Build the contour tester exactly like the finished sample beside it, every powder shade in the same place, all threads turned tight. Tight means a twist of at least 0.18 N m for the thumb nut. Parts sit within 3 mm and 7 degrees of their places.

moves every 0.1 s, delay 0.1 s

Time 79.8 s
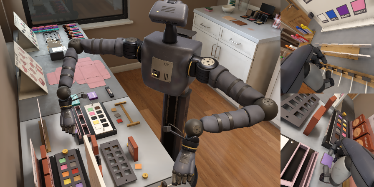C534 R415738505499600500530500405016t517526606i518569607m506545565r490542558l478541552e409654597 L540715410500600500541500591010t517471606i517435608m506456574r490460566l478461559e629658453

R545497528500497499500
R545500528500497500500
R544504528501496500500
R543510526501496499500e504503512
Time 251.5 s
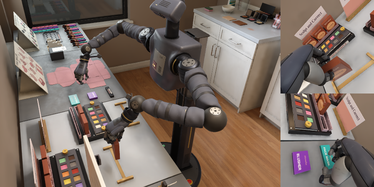C534 R409728614500600500472500404021t517522607i517572608m506544574r490540566l479539560e471658688 L474707463500600499597501525018t515470625i523437625m506438626r490458556l478459551e572656434

L499481552499499499500e459500498
L495484553499499499500e447499501
L492486553500498499500e439500506
L489488553e434501513
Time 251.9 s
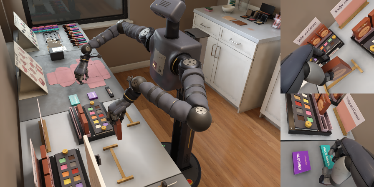C534 R409728614500600500472500404021t517522607i517572608m506544574r490540566l479539560e471658688 L475698485500600498596500528018t515470625i523437625m506438626r490457556l478459551e554655434

L486490552500498500500e432499519
L484493552
L481495551499499499500
L479497551499499499500
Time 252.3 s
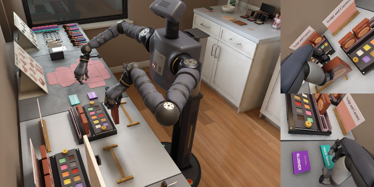C534 R409728614500600500472500404021t517522607i517572608m506544574r490540566l479539560e471658688 L470694505500600498595500530018t515470625i523437625m506438626r490457556l478459551e524655443

L477499550500498500500e447489542
L474501549e454481544
L472503547500499500500e461488545
L470505545500498500500e466490546
